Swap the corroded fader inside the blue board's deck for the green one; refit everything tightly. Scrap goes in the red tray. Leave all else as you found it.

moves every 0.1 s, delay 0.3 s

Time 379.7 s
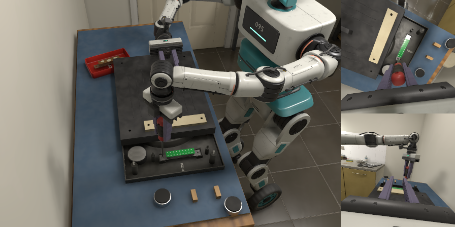C548 R501699478517506402401500483032e513692616 L492716420500600500583500444032e567659422

L500500500501440500500
L499499500500440500500
L499500500500441500500
L499500500500441501500
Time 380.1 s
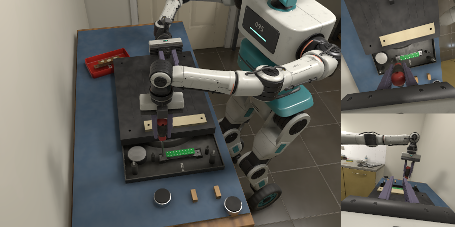C548 R501699478517506402401500483032e513692616 L492716420500600500596500529032e566659423

L500500499500440500500
L500499499500440500500
L500500500500441500500
L500500500500441500500
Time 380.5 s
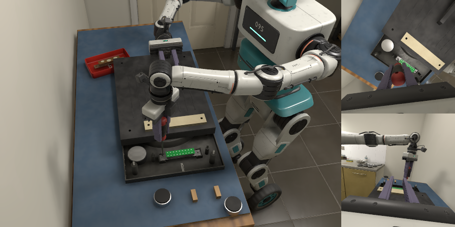C548 R501699478517506402401500483032e513692616 L492716420500600500537500593032e566659423

L500500500500440500500
L500499500500440500500
L501500500500440500500
L501500499500440500500
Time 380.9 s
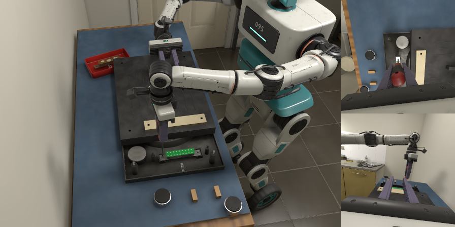C548 R501699478517506402401500483032e513692616 L492716420500600500451500587032e566659423

L500500499500441500500
L500499500500441500500e500495501
L501500500500443500500
L501503500500462500500
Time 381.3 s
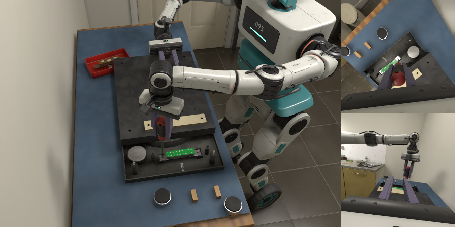C548 R501699478517506402401500483032e513692616 L492716420500600500401500516032e567658423

L500507500
L500506500
L500503500500500500500
hold
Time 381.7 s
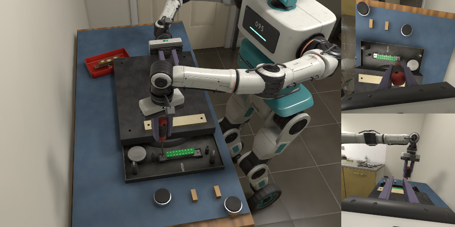C548 R501699478517506402401500483032e513691616 L492717420500600500412500452032e567658423

hold
L500503500500524500500
L499503500500547500500
L499503500500556499500
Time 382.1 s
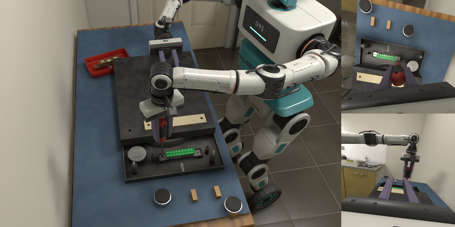C548 R501699478517506402401500483032e513691616 L492717420500600500413500451032e567658423

L499503500500556499500
L500503500500557500500
L500503500500557500500
L500503500500557500500
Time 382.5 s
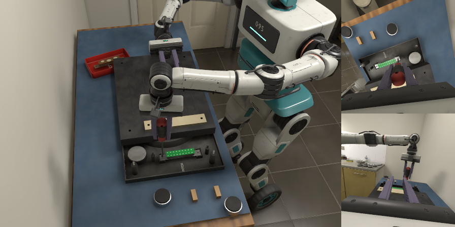C548 R501699478517506402401500483032e513691616 L492718420500600500403500523032e566658423

L500503500500556500500
L500503500500551500500
L500503500500543500500
L500503500500532500500
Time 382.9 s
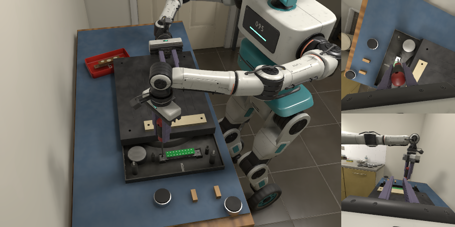C548 R501699478517506402401500483032e513691616 L492718420500600500451500587032e567659423

L500503500500522500500
L500503500500517500500
L500503500499516500500
L500503500499516500500
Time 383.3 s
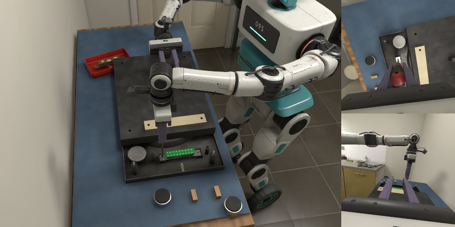C548 R501699478517506402401500483032e513691616 L492718420500600500495500600032e567659423

L500503500500516499500
L500503500500516499500
L501503500500516500500
L501503500500516500500
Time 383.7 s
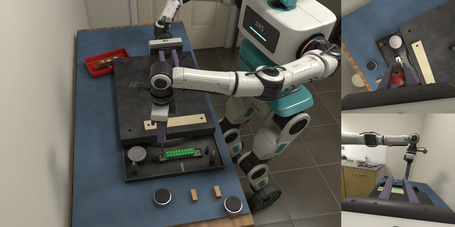C548 R501699478517506402401500483032e513691616 L492718420500600500515500599032e566659423

L500503500500516500500
L500503500500517499500
L500503500499517499500
L500503500499516500500
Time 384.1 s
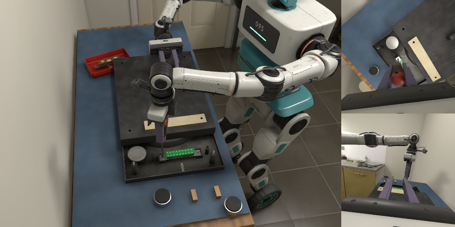C548 R501699478517506402401500483032e513691616 L492718420499600500533500594032e567660422

L500500499500496500500
hold
hold
hold
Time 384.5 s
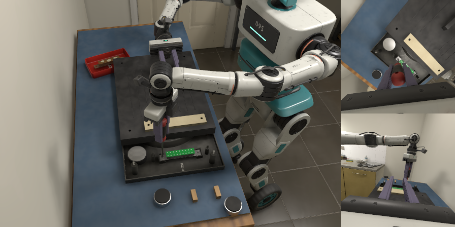C548 R501699478517506402401500483032e513691616 L492718420500600500542500591032e566660423

hold
L500496500
L500492500
L500487500
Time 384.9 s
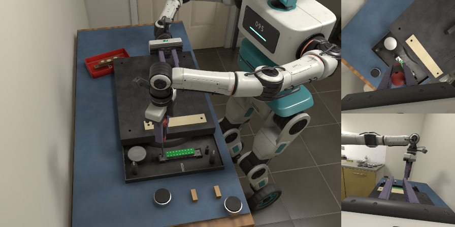C548 R501699478517506402401500483032e513691616 L492718420500600500539500592032e566660423

L501485501500498500500
L505489501500488500500
L511495502500476500500
L517497502500463500500
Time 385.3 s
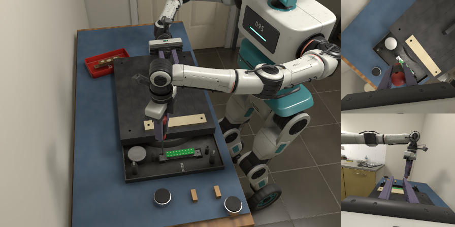C548 R501699478517506402401500483032e513691616 L492713420500600500538500592032e566657424

L521497503500454500500
L523497504501450500500
L524497504501449500500
L524497504501449499500
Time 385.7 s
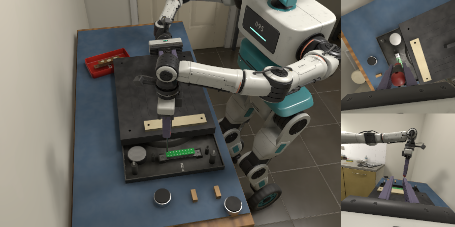C548 R501699478517506402401500483032e513691616 L499711421499600499488500599032e573656416

L523497504501449499500
L523497504500449499500
L523497504500448499500e519492489
L523497504501448500500e518491490
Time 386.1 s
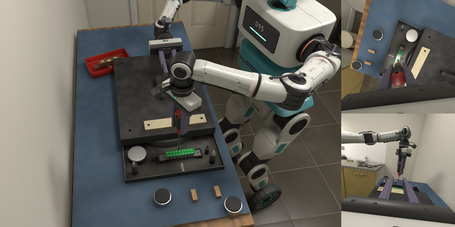C548 R501699478517506402401500483032e513691616 L509710423499600500423499564032e582654408

L523497504501449500500
L522499503500449499500
L518502503500450499500
L512507502501455499500
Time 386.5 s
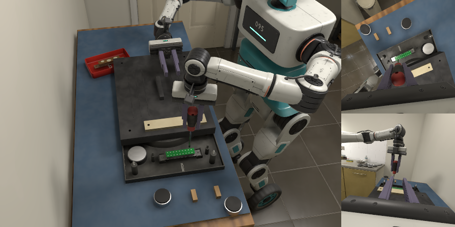C548 R501699478517506402401500483032e513692616 L519709425499600500400499492032e591652403

L506509501501463500500
L503507500500478500500
L501503500500492500500
hold
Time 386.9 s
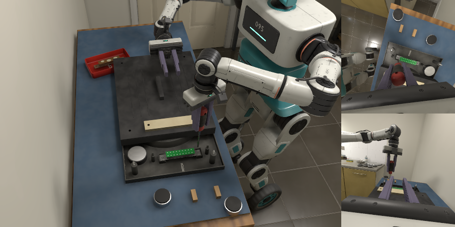C548 R501699478517506402401500483032e513692616 L525711425500600500426500432032e595651401

hold
L499500500500500500500
hold
L500500500
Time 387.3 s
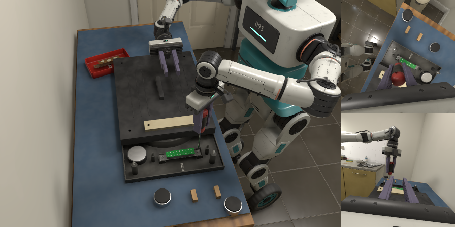C548 R501699478517506402401500483032e513691616 L525712425500600500431500427032e596651401

hold
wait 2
L501505500500497500500
L502510500500495500500
L501513499
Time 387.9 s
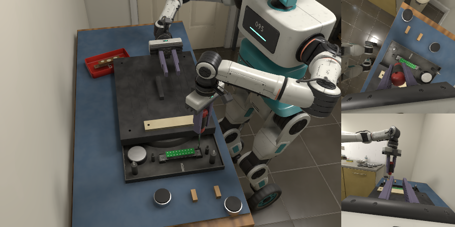C548 R501699478517506402401500483032e513691616 L525712425500600500431500427032e595652401

L500511499500503500500
L500507500500524500500
L500503500500546500500
L499502500500556499500e498503500
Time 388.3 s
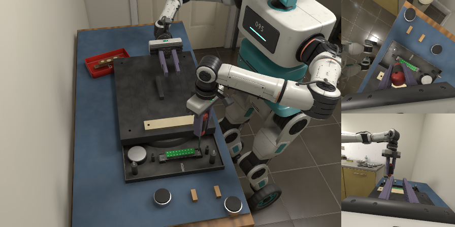C548 R501699478517506402401500483032e513691616 L525717425500600500433500426032e596653400

L499502500500558499500
L500502500500559500500
L500502500500559500500
L500502501500559499500
